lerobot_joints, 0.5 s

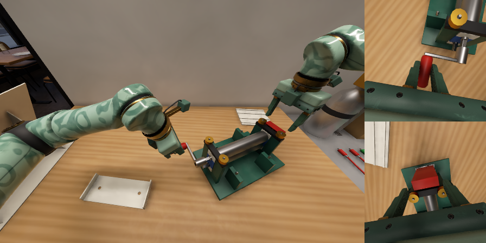R joints 141 55 -124 100 -102 102 71, 514 -331 172, 0 0 -100, -91 -41 0, 74. L joints 88 28 -69 125 -143 108 170, 436 16 118, 22 -35 -91, -92 -40 -7, 23. Torso joints 228. Base. Head 1 42. Camera 199 1 448, 74 1 -67, 1 -100 0
{"right_j1.pos": 141.2, "right_j2.pos": 55.0, "right_j3.pos": -124.3, "right_j4.pos": 99.7, "right_j5.pos": -101.9, "right_j6.pos": 102.5, "right_j7.pos": 71.4, "right_grip.pos": 67, "left_j1.pos": 87.5, "left_j2.pos": 27.9, "left_j3.pos": -69.4, "left_j4.pos": 125.5, "left_j5.pos": -142.6, "left_j6.pos": 107.6, "left_j7.pos": 170.4, "left_grip.pos": 21, "t1.pos": 227.8, "forward.pos": 0.0, "left.pos": 0.0, "turn_left.pos": 0.0, "pan.pos": 0.7, "tilt.pos": 42.3}

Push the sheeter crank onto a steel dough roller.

{"right_j1.pos": 141.2, "right_j2.pos": 55.0, "right_j3.pos": -124.3, "right_j4.pos": 99.7, "right_j5.pos": -101.9, "right_j6.pos": 102.5, "right_j7.pos": 71.4, "right_grip.pos": 67, "left_j1.pos": 87.5, "left_j2.pos": 27.2, "left_j3.pos": -69.6, "left_j4.pos": 124.7, "left_j5.pos": -142.8, "left_j6.pos": 107.5, "left_j7.pos": 170.4, "left_grip.pos": 13, "t1.pos": 227.9, "forward.pos": 0.0, "left.pos": -0.2, "turn_left.pos": 0.0, "pan.pos": 0.6, "tilt.pos": 42.3}
